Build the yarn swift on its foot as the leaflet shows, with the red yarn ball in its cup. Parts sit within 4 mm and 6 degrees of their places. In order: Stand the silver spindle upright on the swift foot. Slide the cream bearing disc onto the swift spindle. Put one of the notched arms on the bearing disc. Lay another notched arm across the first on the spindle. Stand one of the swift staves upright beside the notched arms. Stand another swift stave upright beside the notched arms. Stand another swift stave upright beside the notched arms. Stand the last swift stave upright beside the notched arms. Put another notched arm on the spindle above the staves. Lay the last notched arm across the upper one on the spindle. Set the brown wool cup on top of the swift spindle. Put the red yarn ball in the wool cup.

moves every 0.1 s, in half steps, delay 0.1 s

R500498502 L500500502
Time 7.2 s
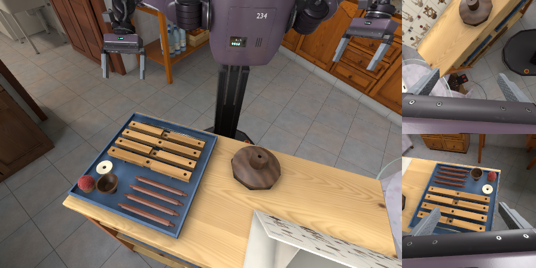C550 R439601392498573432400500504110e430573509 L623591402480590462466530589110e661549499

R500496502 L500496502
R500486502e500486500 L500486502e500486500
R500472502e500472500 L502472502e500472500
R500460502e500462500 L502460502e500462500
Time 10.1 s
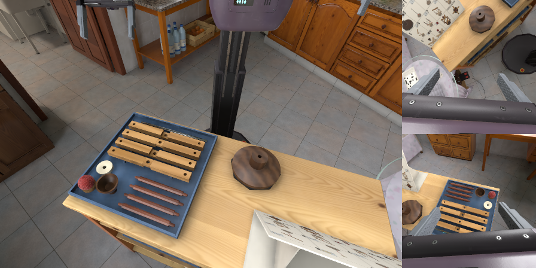C550 R442563379503573431400500495110e422537493 L624555404483590459458531586110e652513502

B513486526
hold
hold
L515498519
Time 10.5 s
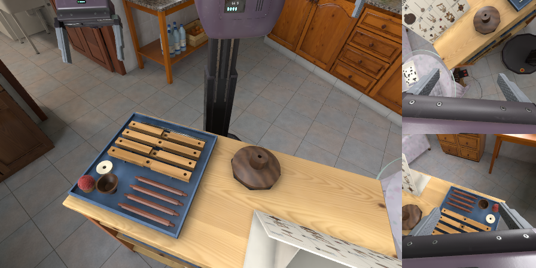C550 R441566360510574433401501487110e414537476 L620555400487591460452530582110e642513505

hold
hold
hold
hold
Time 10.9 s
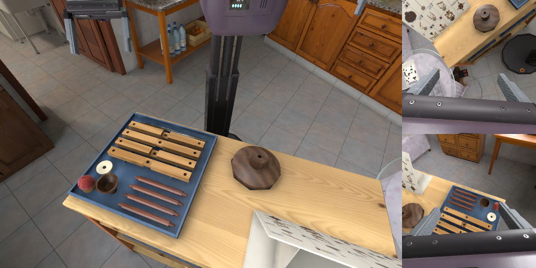C550 R443564365509573432401500487110e415537477 L623555404486590458452531582110e643513505

hold
hold
hold
E495498
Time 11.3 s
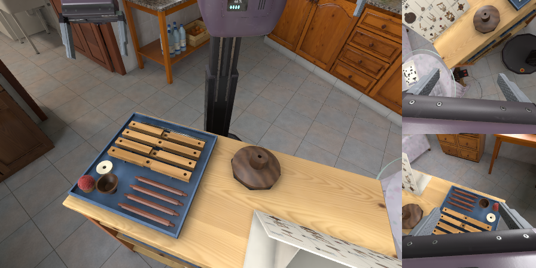C550 R442565363509573432401500487110e414537477 L622555402487590459452530582110e643513505

E480494
E466489
E465489
hold
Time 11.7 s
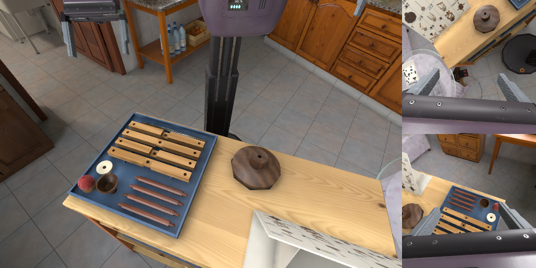C550 R442564363509573432401500487110e414537477 L622555403486590459452530582110e643513505

hold
hold
hold
hold
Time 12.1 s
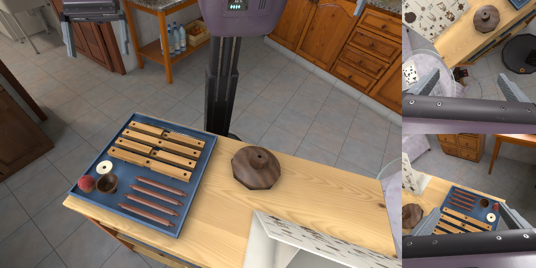C550 R442564363509573432401500487110e414537477 L622555403486590459452530582110e643513505

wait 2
R497506507502504498460 L498506498499502504500
R492514512505510493460 L497514495499502513500
R490526518510518488460 L496524489494504522500
R487538525515526483500e503506505 L494534481492508530500
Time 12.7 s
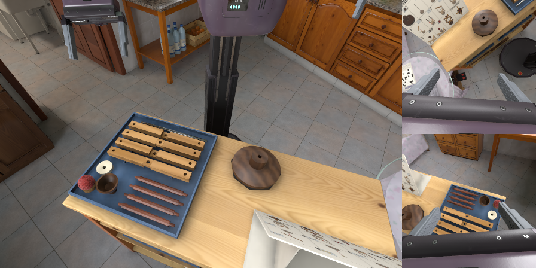C550 R441567365508575434400504493109e415537478 L621557402480589458451528582110e644514505

R488552533518534480460e493550487 L490544473492510540500e506522501
R489564537519540476460e491582475 L489552468490510549500e514536497
R490572539523544473460e496574480 L488554462488510551500
R494576542525546472460e504538497 L488554460489512553500
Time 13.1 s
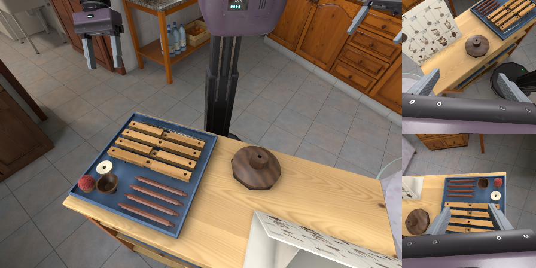C550 R438580372505582443405521522064e415547476 L619567395449573455450517585110e647522505

R498576541525546472465e510488518 L492552461489512555500
R501578543525546470500e513450532 L492552463489512553500
R501578545525546470500e508432527 L494546471489508545500
R501576543525546470500e505434515 L495534476491506537500
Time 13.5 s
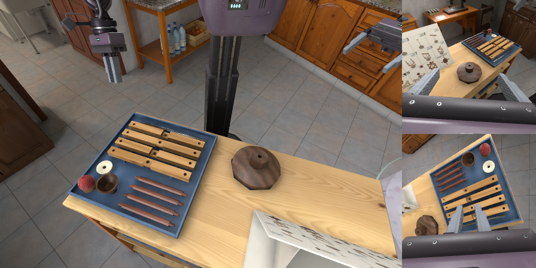C550 R438598381507591458425533558021e416547480 L617579386421543456454505588110e655528496

R501574543525546470500e502454502 L497522484495506526500
R502576540525546470500e497482496 L496514491497504515500
R504576540523546471500e499502496 L495506497498500509500
R505576542523546471500e499506496
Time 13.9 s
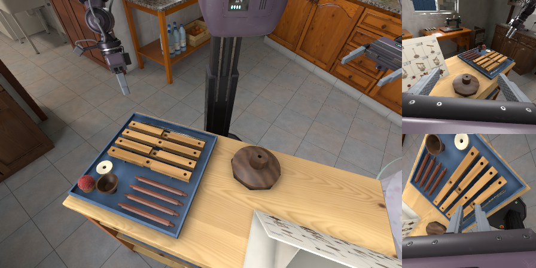C550 R439615390516595472460532586021e417537481 L617584382413526458456500590110e660534488

R505574542525546470500e494506493
R506574540525546470500e492510489
R508572539523546471500e493516493
R507570535523544473500e494516493 Le499498496
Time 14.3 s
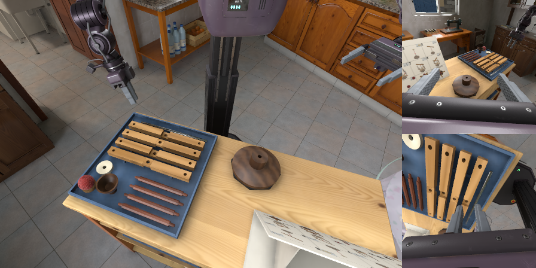C550 R440632398530594482500519598021e416539480 L617584382413526457456500590110e660534488

R506562531520536478500
R505548525514530481500
R504532518511522485500
R502518512507512493500
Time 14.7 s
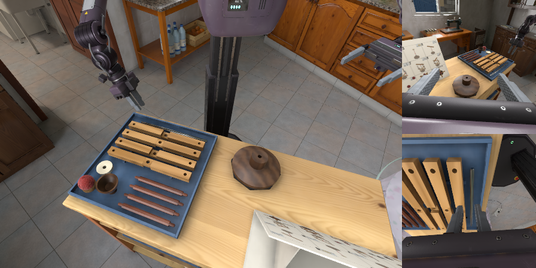C550 R442645404541590485528503596021e415542478 L616584382413526457456500590110e660534488

R502508508504506497500
hold
hold
hold
hold
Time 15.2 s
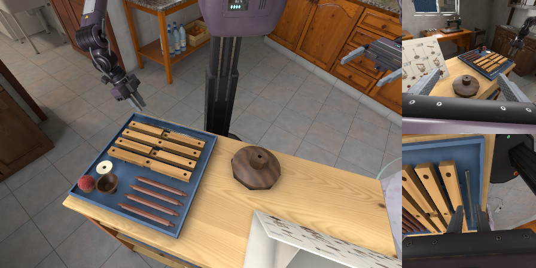C550 R442647405543589486532500595021e415543477 L617584382413526457456500590110e660534488

hold
L499498504
R498498502
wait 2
R508504498
R519508494
